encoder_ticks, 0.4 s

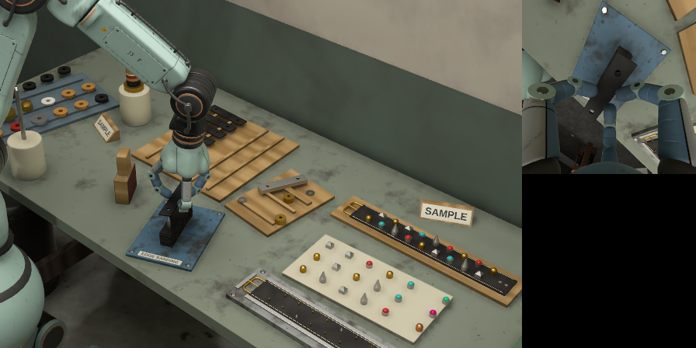R joints 52 9 116 14 56 9, 230 -282 88, -5 13 -99, 34 -93 -14, 24, tips 0 -25 133, 14 10 131, -15 10 131. Torso joints 147. Base. Camera -756 -1235 1133, 65 49 -58, 62 -78 2
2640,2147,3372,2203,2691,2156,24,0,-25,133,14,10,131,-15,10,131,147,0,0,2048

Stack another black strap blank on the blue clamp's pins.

2639,2150,3374,2203,2685,2150,10,0,-20,130,13,7,130,-13,7,130,147,0,0,2048
